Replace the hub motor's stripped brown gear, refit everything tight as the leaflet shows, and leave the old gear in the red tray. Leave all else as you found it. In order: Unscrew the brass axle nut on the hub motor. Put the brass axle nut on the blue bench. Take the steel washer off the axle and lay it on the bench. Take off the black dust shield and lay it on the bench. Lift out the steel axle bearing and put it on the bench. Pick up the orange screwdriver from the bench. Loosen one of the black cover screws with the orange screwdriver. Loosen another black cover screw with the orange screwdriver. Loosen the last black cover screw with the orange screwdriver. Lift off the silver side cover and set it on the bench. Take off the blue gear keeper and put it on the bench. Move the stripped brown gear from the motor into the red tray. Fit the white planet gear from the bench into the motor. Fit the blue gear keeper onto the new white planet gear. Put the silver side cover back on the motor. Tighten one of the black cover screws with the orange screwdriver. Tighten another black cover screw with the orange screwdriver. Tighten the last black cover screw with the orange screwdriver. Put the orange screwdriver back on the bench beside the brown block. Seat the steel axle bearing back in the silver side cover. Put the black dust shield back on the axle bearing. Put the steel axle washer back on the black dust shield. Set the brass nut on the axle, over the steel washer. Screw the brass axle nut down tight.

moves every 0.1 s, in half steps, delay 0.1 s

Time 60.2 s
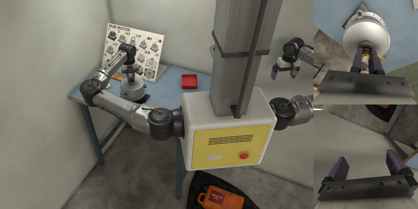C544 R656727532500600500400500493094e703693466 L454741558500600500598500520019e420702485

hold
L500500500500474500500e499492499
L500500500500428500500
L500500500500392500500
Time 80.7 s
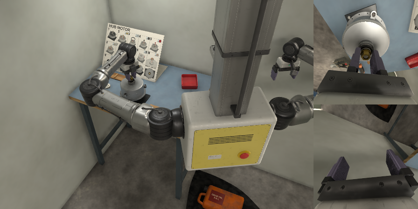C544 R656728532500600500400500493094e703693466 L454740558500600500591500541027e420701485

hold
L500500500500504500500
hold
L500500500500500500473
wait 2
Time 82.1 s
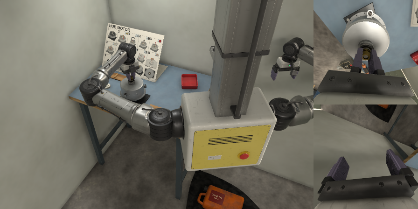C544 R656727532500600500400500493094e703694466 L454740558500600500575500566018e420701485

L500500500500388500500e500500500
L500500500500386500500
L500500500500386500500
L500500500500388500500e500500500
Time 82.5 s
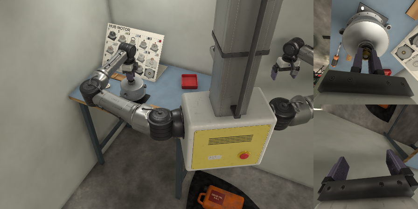C544 R656727532500600500400500493094e703693466 L454740558500600500503500600018e420702485

L500500500500388500500
L500500500500386500500
L500500500500386500500e499496499
L500500500500386500500
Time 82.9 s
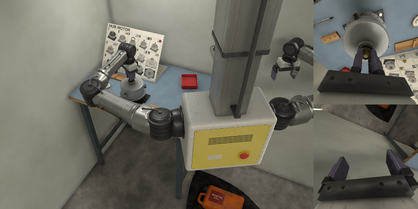C544 R656728532500600500400500493094e703694466 L454740558500600500422500563018e420701485

L500500500500388500500
L500500500500388500500
L500500500500386500500
L500500500500388500500
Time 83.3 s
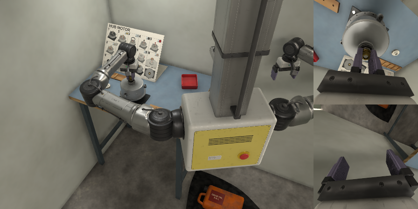C544 R656727532500600500400500493094e703694466 L454740558500600500400500496018e420702485

L500500500500388500500e500498500
L500500500500386500500
L501500499500386500500
L501500499500388500500
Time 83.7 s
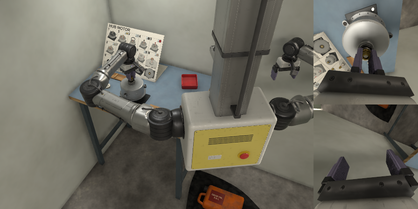C544 R656727532500600500400500493094e703693466 L454740558500600500434500425018e420702485

L501500499500388500500e500498500
L500500500500386500500
L500500500500386500500
L500500500500394500500
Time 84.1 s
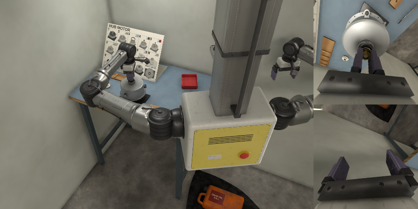C544 R656727532500600500400500493094e703693466 L454740558500600500510500401018e420703485

L500500500500432500500
hold
L500500500500496500500
hold
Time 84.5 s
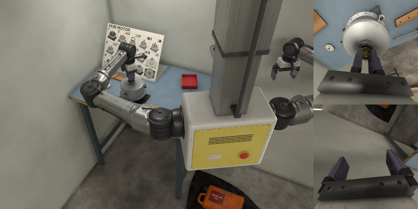C544 R656727532500600500400500493094e703693466 L454740558500600500540500408018e420703485

hold
L500498500
L500496500
L500496500
hold
L500498500
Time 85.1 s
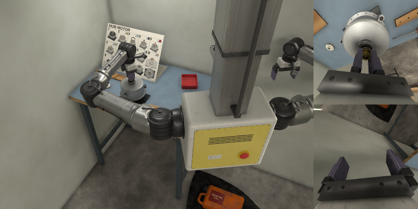C544 R656727532500600500400500493094e703693466 L454739558500600500539500408018e420703485

hold
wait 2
L500496500
L500492500e499492499
L500486500e499490499
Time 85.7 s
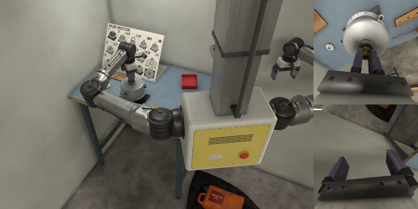C544 R656727532500600500400500493094e703693466 L454738558500600500539500408018e420702485

L501480501e502486504
L516476509500506500500
L535480518500512500500
L560506533500516500500
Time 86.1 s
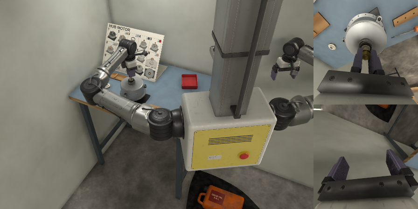C544 R656727532500600500400500493094e703693466 L457734560500600500536500407018e422700488

L577536543500518500500
L584562547500518500500
L581572544501516499500
L573580539501514499500
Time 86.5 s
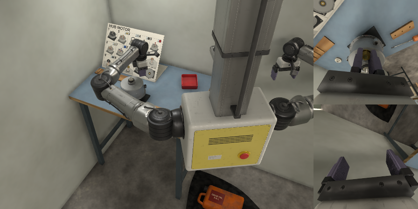C544 R656727532500600500400500493094e703693466 L474745569500600500524500403018e433705499

L567586536500514500500
L558594534501514501500e551538533
L550596529503512500500e547540526
L532592518501510499500e536540517
